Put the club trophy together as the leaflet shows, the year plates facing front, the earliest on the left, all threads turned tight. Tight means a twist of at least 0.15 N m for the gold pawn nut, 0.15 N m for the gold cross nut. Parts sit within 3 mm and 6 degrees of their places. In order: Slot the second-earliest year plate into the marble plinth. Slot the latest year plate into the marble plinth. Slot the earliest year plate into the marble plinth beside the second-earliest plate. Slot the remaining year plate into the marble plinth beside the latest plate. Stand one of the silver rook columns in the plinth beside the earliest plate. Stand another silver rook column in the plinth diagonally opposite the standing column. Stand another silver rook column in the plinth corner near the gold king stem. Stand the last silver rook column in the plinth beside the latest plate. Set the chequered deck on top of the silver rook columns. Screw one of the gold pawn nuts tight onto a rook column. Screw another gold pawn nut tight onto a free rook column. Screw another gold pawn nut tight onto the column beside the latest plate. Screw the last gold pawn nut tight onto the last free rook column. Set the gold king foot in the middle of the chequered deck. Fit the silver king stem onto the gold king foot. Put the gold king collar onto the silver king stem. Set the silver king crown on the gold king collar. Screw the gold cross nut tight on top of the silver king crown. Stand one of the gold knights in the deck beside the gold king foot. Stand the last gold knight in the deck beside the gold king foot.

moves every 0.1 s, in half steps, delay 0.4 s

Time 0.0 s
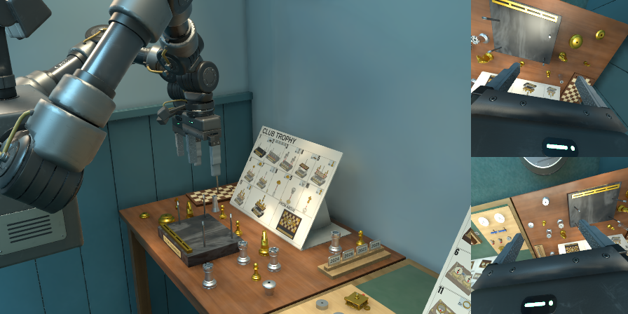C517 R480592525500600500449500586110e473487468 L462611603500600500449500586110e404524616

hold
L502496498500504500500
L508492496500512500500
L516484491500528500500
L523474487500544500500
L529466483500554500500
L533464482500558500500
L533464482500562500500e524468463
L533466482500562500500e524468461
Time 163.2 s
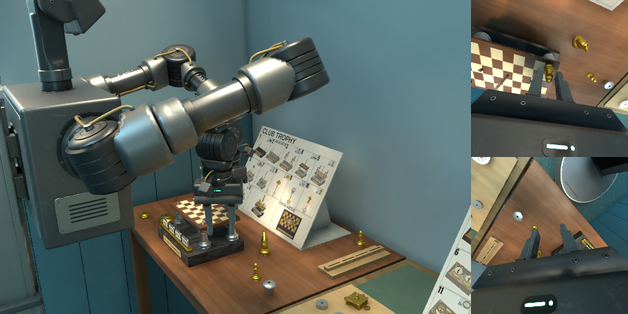C517 R488628512500600501400500505040e530530478 L493635566500600500570500429024e459542611

L500500498500392500500e500498500
L500500500500392500500e500494498
L500500500500392500500
L500500500500392500500e500500500
L500500500500394500500e500492498
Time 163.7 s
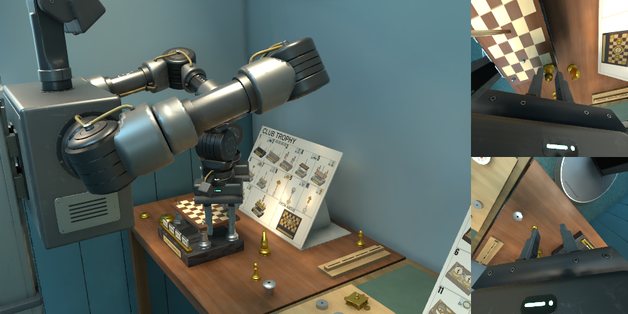C517 R488628512500600501400500505040e530530478 L493635566500600500600500508024e459542611

L500498500500398500476
L500498500498414500500
L500500500498442500500
L498502500500490500500e500498500
L498502500500534500500e502490494
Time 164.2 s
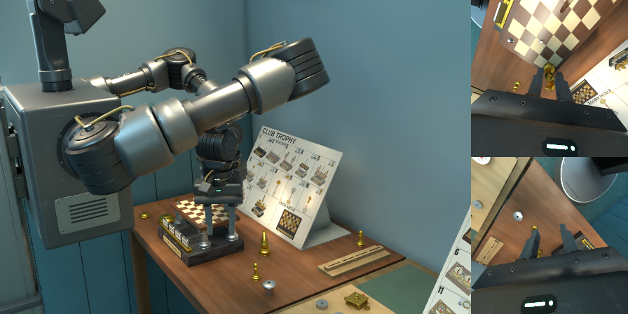C517 R488628512500600500400500505040e530530478 L493636566500600501540499592024e459542610

L498502500500574500500
L500502500500600500500
L500502500502612500500e502478490
L500502502502612500500
L500502502502610500500
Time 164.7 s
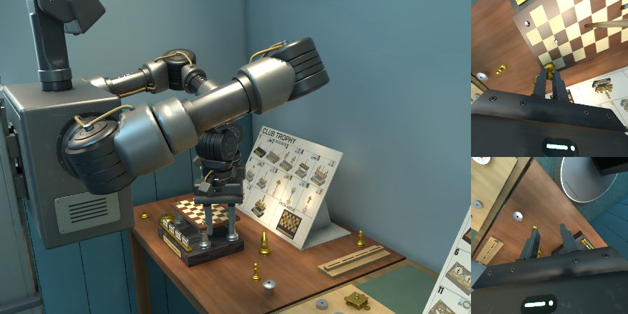C517 R488628512500600500400500505040e530530478 L493635566500600500519500598013e459542611

L500502502502610500500e501476488
L502502504500612500500
L502502504500612500500
L502502504502614500500
L504502504502612498500e501476484
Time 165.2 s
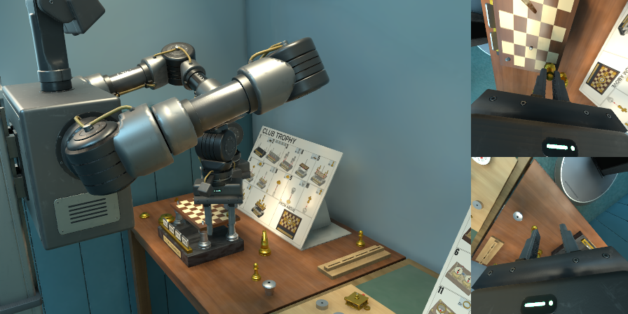C517 R488628512500600501400500505040e530530478 L493635566500600500592500540013e459538609

L504502504502612498500
L504502504500612498500
L506502502500612500500
L506502502502614500500e503476480
L506502502500614498500
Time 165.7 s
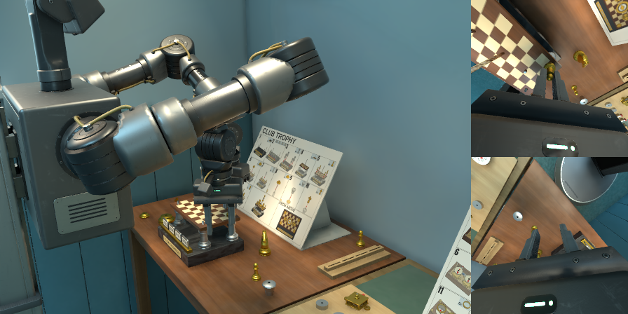C517 R488628512500600501400500505040e530530478 L492635566500600500583500444013e459532606

L506502500500610498500e500494496
L506502500500610498500
L506502500500614498500
L506502498500614498500e502502498
L506502498500612500500
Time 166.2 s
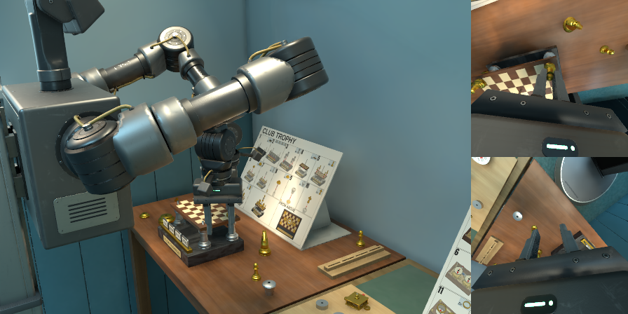C517 R488628512500600500400500505040e530530478 L492635566500600500495500400013e460527602

L506502498500612500500e500510508
L504502496500610498500
L504502496500612498500
L504502496500612500500e502502498
L502502496500612500500
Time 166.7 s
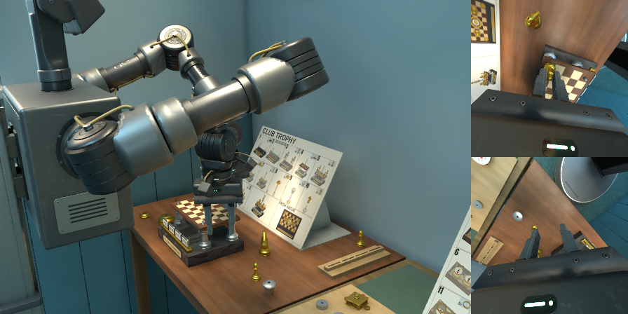C517 R488628512500600500400500505040e530530478 L492636567500600501412500452013e460526601

L502502496498604500500
L502502496500568500500
L500502496500526500500
hold
hold
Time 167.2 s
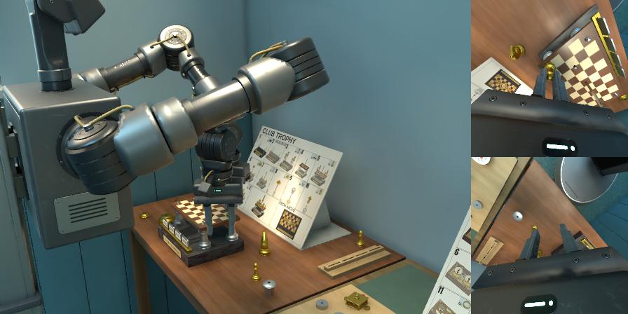C517 R488628512500600500400500505040e530530478 L493636567501600501412500548013e460526601

L500500500500500500500
hold
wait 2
L500502498498474500511
L500502498498444500500
L500502496498418500500
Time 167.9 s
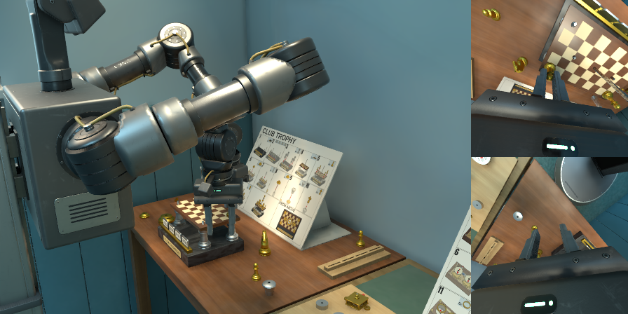C517 R488628512500600500400500505040e530530478 L493636567501600501431500572013e460525600

L502500498500402500500
L500500500500394500500
L500500500500394500500
L500500500500392500500e499516512
L500500500500392500500
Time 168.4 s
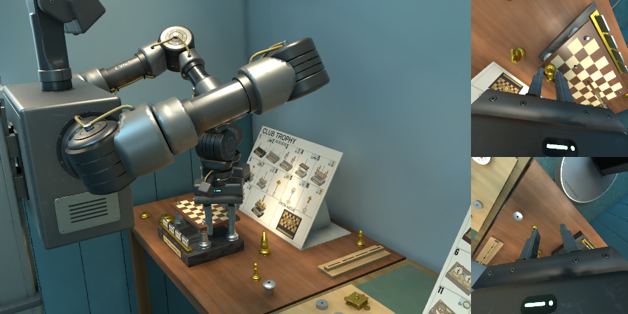C517 R488628512500600500400500505040e530530478 L493636566500600500407500536024e460527602

L500500500500394500500
L498500500500394500500
L498500500500392498500e499516512
L500500500500392498500
L500500500500394500500
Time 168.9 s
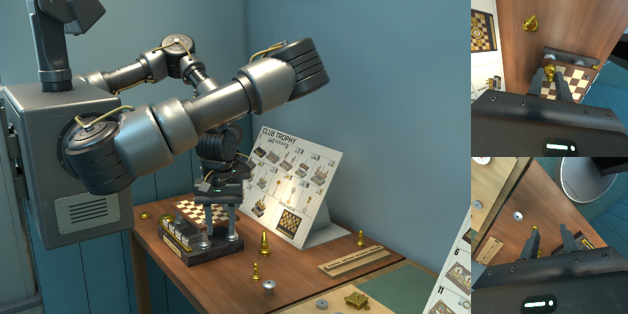C517 R488628512500600500400500505040e530530478 L493636566500600500418500443024e459532605

L500500500500392500500
L500500500500392500500
L500500500500392500500e498518510
L500500500498394500500
L500500500500394500500e500514504
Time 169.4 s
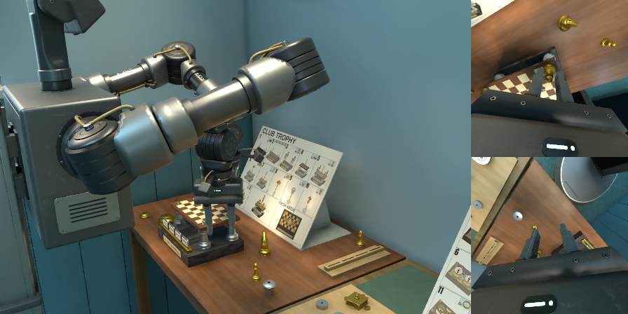C517 R488628512500600500400500505040e530530478 L493636566500600500500500400024e459538609

L500500500500394500500e502492494
L500500498500394500500
L500498498500392500500
L500500500500392500500e500500500
L498502502500394500500e500490498
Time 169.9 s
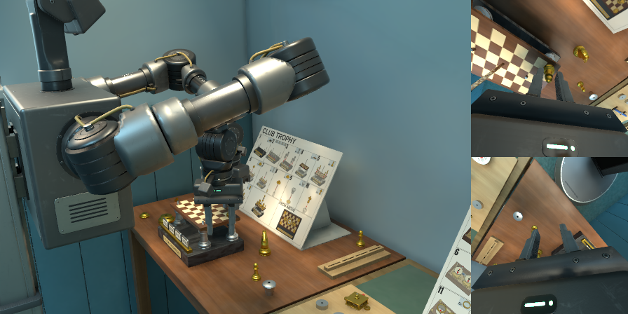C517 R488628512500600500400500505040e530530478 L493636567500600500583500444024e459543611

L498500500500394500500
L500498498500392500500e500500500
L500500500500390500500e500494498
L500500500500392498500
L500500500500396498476
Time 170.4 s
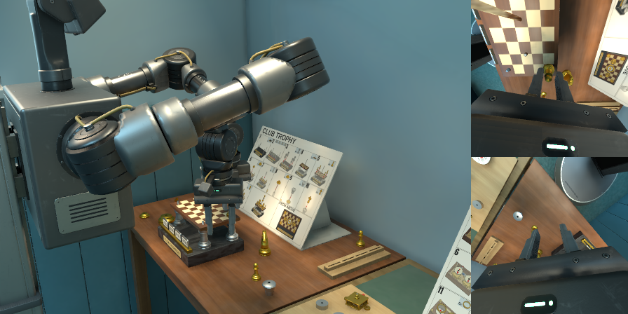C517 R488628512500600500400500505040e530529478 L493636566500600500593500536024e459542610

L500500500498414500500e498512506
L500500500498442500500
L500500500500490500500
L500500500500534500500
L500500500500574500500
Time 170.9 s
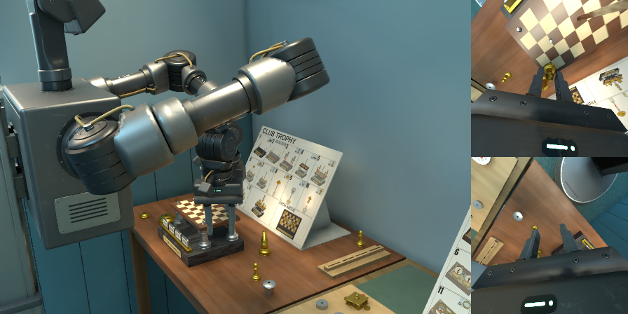C517 R488628512500600501400500505040e530530478 L493636566501600501524499597016e459543611

L500500500502600500500e502480492
L500500500502610500500
L500500502502610500500
L500500502502612500500e501476488
L500500502502614500500
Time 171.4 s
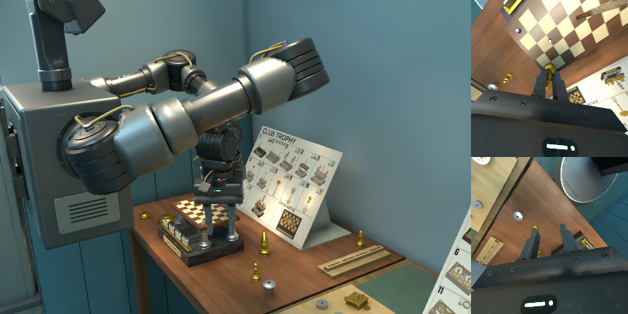C517 R488628512500600501400500505040e530530478 L493636566500600500543500590013e459543611

L502500502502612500500
L502500502500612500500
L502500502500612500500e500476490
L504500502502612500500
L504500502502614498500
